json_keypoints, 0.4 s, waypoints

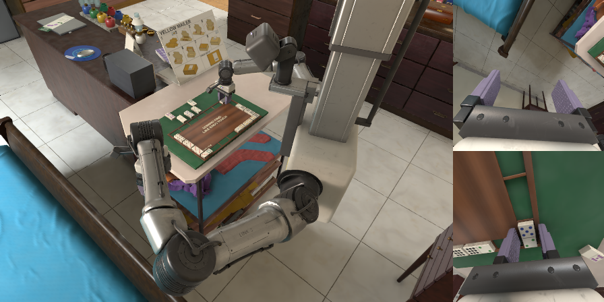R 487 -510 27, 0 0 -100, 92 -39 0, 36. L 438 281 303, 0 0 -100, 0 -100 0, 94. Base. Camera 90 761 1010, 20 -67 -72, -95 -31 3
{"right": {"points": [486.7, -510.1, 147.4, 461.1, -498.9, 27.4, 512.5, -520.8, 27.4]}, "left": {"points": [437.8, 281.2, 423.2, 437.8, 224.2, 303.2, 437.8, 338.2, 303.2]}, "base": [0.0, 0.0, 0.000]}

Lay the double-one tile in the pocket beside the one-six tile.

{"right": {"points": [489.7, -519.6, 167.4, 464.2, -508.5, 47.4, 515.7, -530.2, 47.5]}, "base": [-0.3, -0.6, -0.001]}
